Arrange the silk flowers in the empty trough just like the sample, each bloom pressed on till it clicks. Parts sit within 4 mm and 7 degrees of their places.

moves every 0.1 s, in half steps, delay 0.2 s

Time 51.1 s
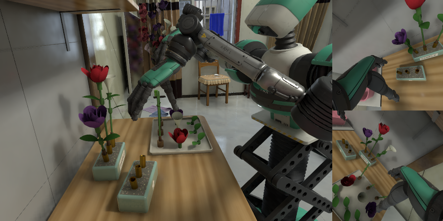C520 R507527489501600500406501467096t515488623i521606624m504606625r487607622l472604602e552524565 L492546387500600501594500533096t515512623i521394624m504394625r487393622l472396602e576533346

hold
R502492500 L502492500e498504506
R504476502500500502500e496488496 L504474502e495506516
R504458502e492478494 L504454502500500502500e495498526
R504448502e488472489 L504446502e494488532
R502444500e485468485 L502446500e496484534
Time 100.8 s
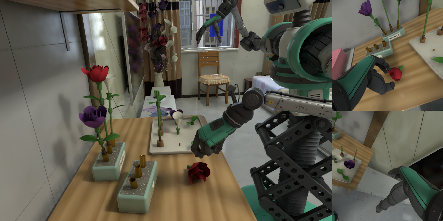C520 R560511562501600500402501519096t515488623i521606624m504606625r487607622l472604602e632516604 L531586399500596529600497509036t515479624i524428625m506428625r490460566l478461559e633544356

L506494487531484523500e556566568
L506492487529482523500e552558571
L508494485527482520500e545554572
L510496485523482520500e537548573
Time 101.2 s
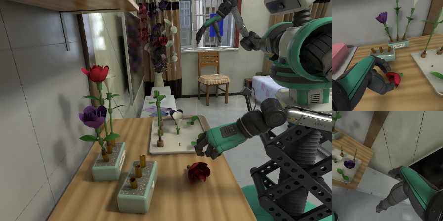C520 R560511562501600500402501519096t515488623i521606624m504606625r487607622l472604602e632516604 L532584397480585549597510522036t515479624i524428625m506428625r490460566l478461559e647559369

L508498485521482520500e533540572
L508498487520482517500e526534569
L510498487516482515500e520528564
L510500487514484512500e517524559
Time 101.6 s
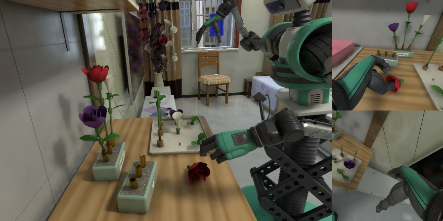C520 R560511562501600500402501519096t515488623i521606624m504606625r487607622l472604602e632516604 L533583394460570559590520539036t515479624i524428625m506428625r490460566l478461559e656571387

L508500489512486512500e512518551
L507502491509488509500e510512542
L507502493507490507500e507510535
L505500495505494505500e504508527
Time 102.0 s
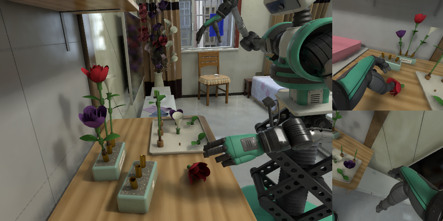C520 R560511562501600500402501519096t515488623i521606624m504606625r487607622l472604602e632516604 L535582392449562559584523549036t515479624i524428625m506428625r490460566l478461559e659574396

L503500496504496503500
L502500498
hold
hold
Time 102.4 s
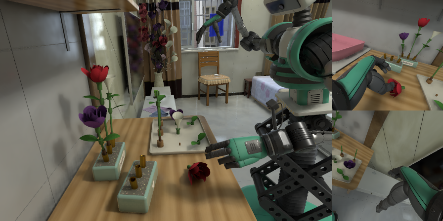C520 R560511562501600500402501519096t515488623i521606624m504606625r487607622l472604602e632516604 L535582390444558559581524554036t515479624i524428625m506428625r490460566l478461559e660576402

hold
L498502502t500506500i500494500m500494500e501496494
L498506502t500512500i500488500m500488500e504492486
L496512501t500516500i500484500m500484500e505490483
L493520503t500518500i500483500m500483500e505492483
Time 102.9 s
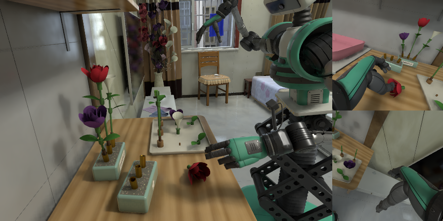C520 R560511562501600500402501519096t515488623i521606624m504606625r487607622l472604602e632516604 L535583391444558559581524553046t515484624i524422625m506422625r490460566l478461559e660575401

L491524505t500518500i500483500m500483500e503488478
L491528505t500517499i499487500m500483500e504486474
L491528505i499492500e499492482
L491528505i500494499
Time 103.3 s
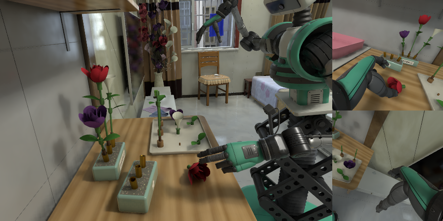C520 R560511562501600500402501519096t515488623i521606624m504606625r487607622l472604602e632516604 L534587391444558559581524553086t515504625i524402626m506403626r490460566l478461559e661574398

L489528504502500500500
L489526504
L491526505
L493520503
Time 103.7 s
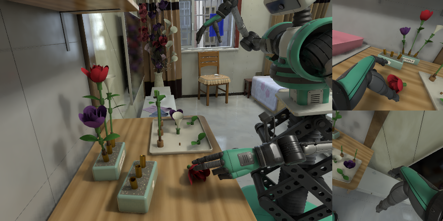C520 R560511562501600500402501519096t515488623i521606624m504606625r487607622l472604602e632516604 L531594392444558560581523553096t515511623i524395624m506395626r490460566l478461559e660574396

L494514501
L496508501
hold
hold
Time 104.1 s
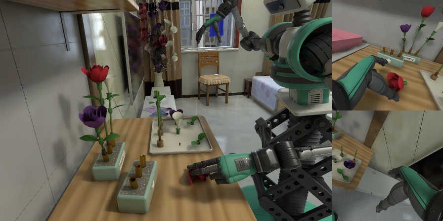C520 R560511562501600500402501519096t515488623i521606624m504606625r487607622l472604602e632516604 L530597393444558559581523554096t515511623i524395624m506395626r490460566l478461559e658575396

hold
hold
hold
L502502500
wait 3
L494508509498496498500e499498496
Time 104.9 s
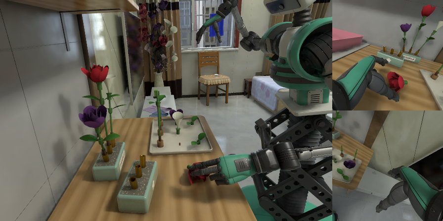C520 R560511562501600500402501519096t515488623i521606624m504606625r487607622l472604602e632516604 L530598393444558559581523554096t515511623i524395624m506395626r490460566l478461559e658575396

L489516517499494496500e496502497
L486518522499494496500e493510509
L485518520499494496500e490512515
L483518520e487508504
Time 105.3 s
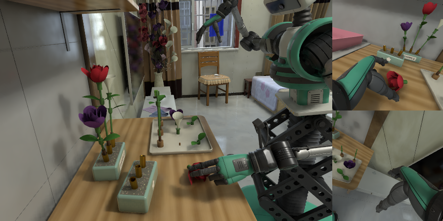C520 R560511562501600500402501519096t515488623i521606624m504606625r487607622l472604602e632516604 L529600395444559558580522556096t515511623i524395624m506395626r490460566l478461559e658575396

L483520520500498500500e486508502
L483520518e485512508
L481518517e482514513
L483516518e483510507
